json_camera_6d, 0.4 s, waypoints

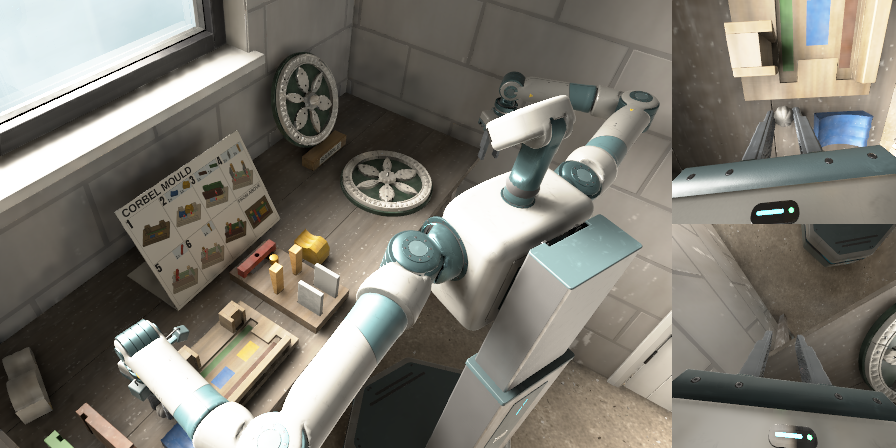R 516 -236 1733, -7 70 71, -96 14 -23, 41. L -375 401 1117, -7 70 71, 87 39 -30, 32. Base. Camera 1116, 7 -70 -71
{"right": {"position": [0.516, -0.236, 1.733], "rotation": [0.259, 0.701, -0.665, -0.963, 0.136, -0.232], "gripper": 0.041}, "left": {"position": [-0.375, 0.401, 1.117], "rotation": [0.483, -0.599, 0.639, 0.873, 0.387, -0.297], "gripper": 0.032}, "base": [0.000, 0.000, 0.000]}

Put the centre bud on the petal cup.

{"right": {"position": [0.516, -0.236, 1.732], "rotation": [0.259, 0.701, -0.664, -0.963, 0.136, -0.232], "gripper": 0.041}, "left": {"position": [-0.363, 0.324, 1.068], "rotation": [0.498, -0.592, 0.634, 0.864, 0.399, -0.306], "gripper": 0.000}, "base": [0.000, 0.000, 0.000]}
